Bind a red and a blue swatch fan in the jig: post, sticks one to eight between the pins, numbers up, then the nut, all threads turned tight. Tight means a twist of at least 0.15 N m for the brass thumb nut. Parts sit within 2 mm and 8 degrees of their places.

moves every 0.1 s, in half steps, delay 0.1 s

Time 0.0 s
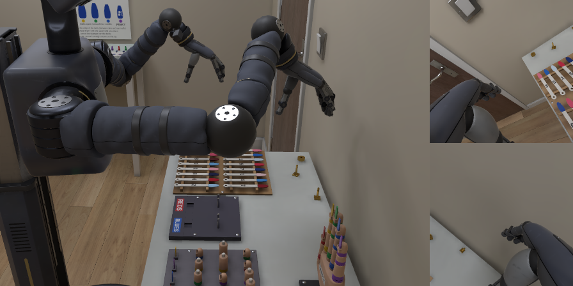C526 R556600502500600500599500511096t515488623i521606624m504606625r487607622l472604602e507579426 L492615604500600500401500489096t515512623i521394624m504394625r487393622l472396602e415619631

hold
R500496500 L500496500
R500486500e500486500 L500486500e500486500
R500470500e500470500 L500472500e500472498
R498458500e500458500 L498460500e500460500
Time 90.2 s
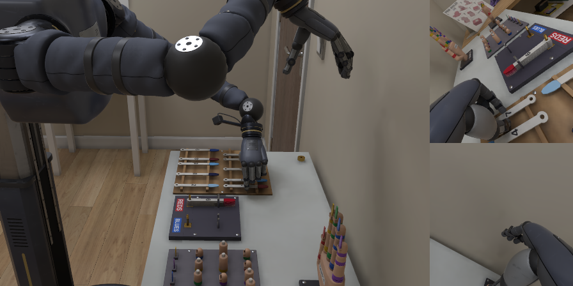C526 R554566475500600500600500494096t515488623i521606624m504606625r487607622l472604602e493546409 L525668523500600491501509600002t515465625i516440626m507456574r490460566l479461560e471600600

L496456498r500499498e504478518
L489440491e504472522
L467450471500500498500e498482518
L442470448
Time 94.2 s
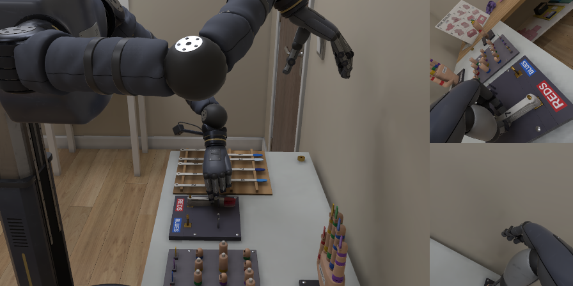C526 R554566475500600500600500494096t515488623i521606624m504606625r487607622l472604602e493546409 L500664501505599491501509600001t515465624i516441626m507457572r490459564l478461558e467604599

L498500500
L500500500500500504500
L502500500499500508500t500499500
Li500501500
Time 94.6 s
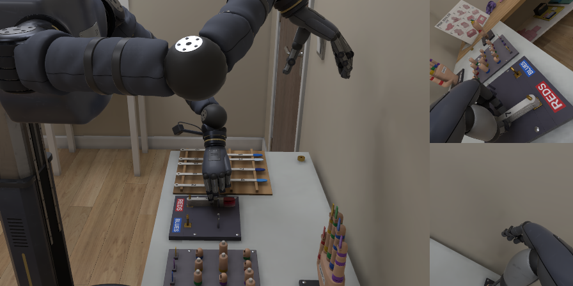C526 R554566475500600500600500494096t515488623i521606624m504606625r487607622l472604602e493546409 L499664501504600491500509600001t515465624i516441626m507457572r490459564l478461558e467604600

L502500500500500502500t500501500i500499500
Lt500502500i500498500
Lt500504500i499496500
Lt500504500i499495500
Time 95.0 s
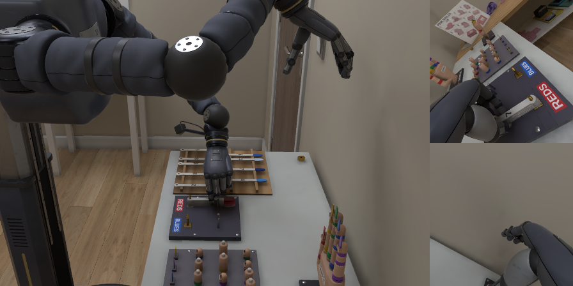C526 R554566475500600500600500494096t515488623i521606624m504606625r487607622l472604602e493546409 L499664501502600491500509600003t515467624i516440626m507457572r490459564l478461558e468604599

Lm500500501r500500501l500500501
Li500498500m500500502r500500502
hold
hold
L500498500r500501501l501500501
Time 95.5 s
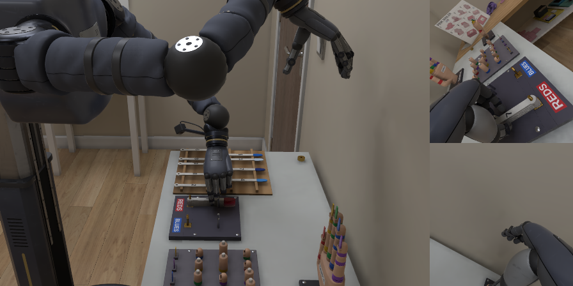C526 R554566475500600500600500494096t515488623i521606624m504606625r487607622l472604602e493546409 L499664501502600491500509600009t515470624i515435626m507457574r490459565l478461559e468604599

L500490500
L498478504
L495468525
L491466549
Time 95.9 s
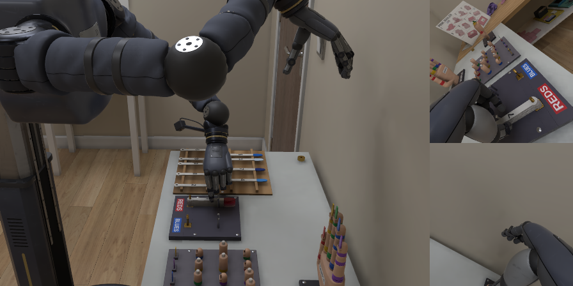C526 R554566475500600500600500494096t515488623i521606624m504606625r487607622l472604602e493546409 L499661501502600491500509600009t515470624i515435626m507457574r490460566l479461560e468603600

L488478576
L484494594500500502500t500499500i500503500
L483500600t500498500i500502500
L485500602
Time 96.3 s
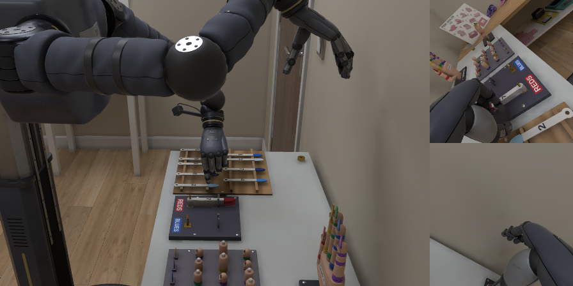C526 R554566475500600500600500494096t515488623i521606624m504606625r487607622l472604602e493546409 L496657519502600491500509600008t515470624i515437626m507457574r490460566l479461560e461595612

L483500602
L483502602500502502500
L485502600
L485502600
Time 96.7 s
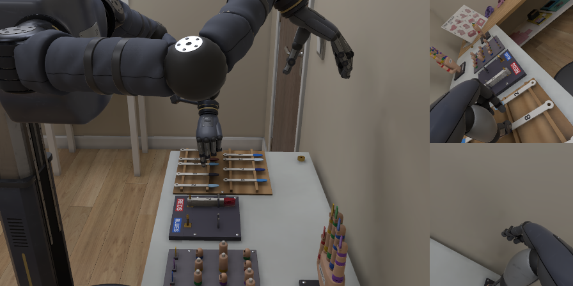C526 R554566475500600500600500494096t515488623i521606624m504606625r487607622l472604602e493546409 L493657542501600491501509600006t515468624i515437626m507457574r490460566l479461560e450583625

L484502594
L485508584
L490520557
L495528531
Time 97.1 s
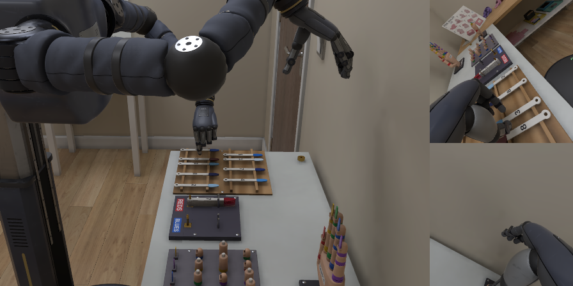C526 R554566475500600500600500494096t515488623i521606624m504606625r487607622l472604602e493546409 L489658562501600491501509600006t515468624i515437626m507457574r490460566l479461560e441571631

L499520510
hold
hold
hold
L500516500
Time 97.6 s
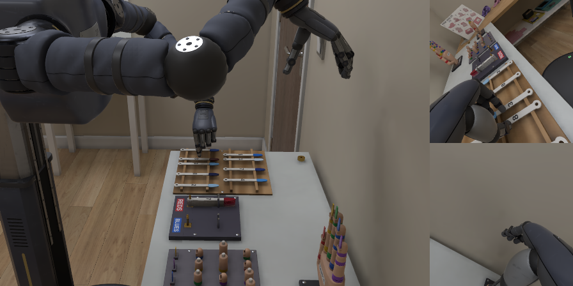C526 R554566475500600500600500494096t515488623i521606624m504606625r487607622l472604602e493546409 L489662564501600491501509600006t515468624i515437626m507457574r490460566l479461560e440572631

L500532500502500502500e511516493
L500530500
L500520500
L498510500
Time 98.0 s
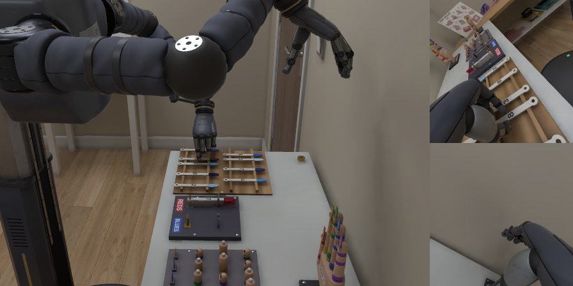C526 R554566475500600500600500494096t515488623i521606624m504606625r487607622l472604602e493546409 L489667564500600492501508600006t515468624i515437626m507457574r490460566l479461560e442575630

hold
hold
Lt500495500i501507500
hold
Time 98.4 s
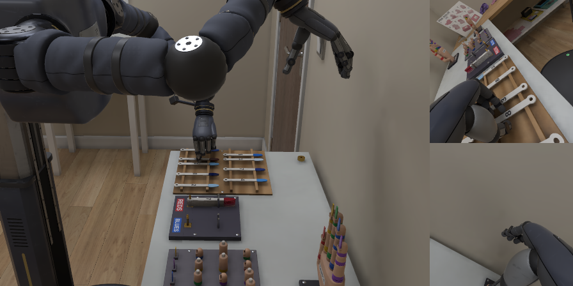C526 R554566475500600500600500494096t515488623i521606624m504606625r487607622l472604602e493546409 L489668564500600492501508600006t515468624i515437626m507457574r490460566l479461560e442575630

Lt500495500i501507500
Lt500498499i500504498
Li500504498m500500499r500500499l500500499
Lr500499498l500500498
